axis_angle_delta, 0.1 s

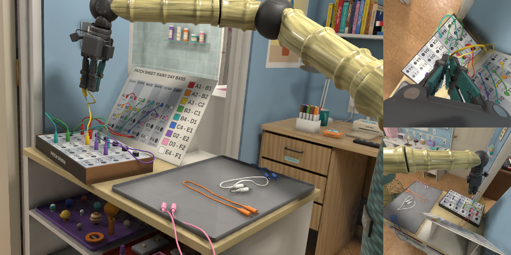R 931 -454 1052, 20 -1 -98, -9 -100 -1, 6. Base. Camera 329 594 1217, 25 -94 -23, -96 -27 8

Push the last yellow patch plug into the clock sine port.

position: 5.0 -1.9 -1.4; rotation: -0.01 -0.50 0.87 15.5; gripper: 0.0
base: 0.0 0.0 0.0
